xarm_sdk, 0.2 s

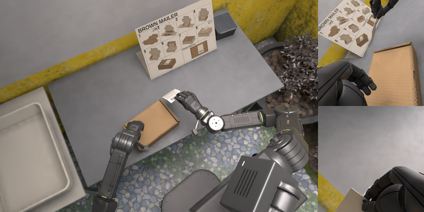R 500 -143 974, 81 11 -57, 57 9 82, 0, tips 13 36 104, 18 45 105, 3 44 105, -11 39 101, -23 41 92. L 480 83 947, -7 -1 -100, -63 77 3, 28, tips 13 -19 104, 17 -60 106, 3 -60 105, -11 -61 102, -23 -62 92. Base. Camera 196 193 2050, 28 -22 -93, -61 -79 0
right.set_servo_cartesian([499.7, -143.1, 974.4, 125.0, 0.3, 98.3])
right.set_gripper_position(0)
right.move_thumb(12.7, 36.1, 104.5)
right.move_index(18.0, 45.2, 105.0)
right.move_middle(3.5, 44.1, 105.5)
right.move_ring(-10.5, 38.9, 101.2)
right.move_little(-23.1, 40.7, 91.5)
left.set_servo_cartesian([479.6, 83.4, 947.2, 178.0, -3.3, -140.7])
left.set_gripper_position(299)
left.move_thumb(12.7, -18.8, 104.2)
left.move_index(17.4, -59.8, 105.7)
left.move_middle(3.4, -59.7, 105.2)
left.move_ring(-10.5, -60.5, 102.0)
left.move_little(-22.7, -61.8, 91.9)
base.move(0.0, 0.0, 0.0)

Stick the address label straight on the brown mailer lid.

right.set_servo_cartesian([501.8, -76.1, 973.5, 125.1, 0.3, 101.8])
right.move_thumb(12.8, 46.2, 100.9)
right.move_index(16.9, 38.0, 102.3)
right.move_middle(3.2, 40.0, 103.5)
right.move_little(-23.0, 40.8, 91.3)
left.set_servo_cartesian([538.3, 82.1, 937.3, 178.1, -3.1, -140.6])
left.move_thumb(12.8, -18.5, 104.2)
left.move_middle(3.4, -59.8, 105.3)
left.move_little(-22.7, -61.6, 91.9)
base.move(0.1, -0.1, 0.0)
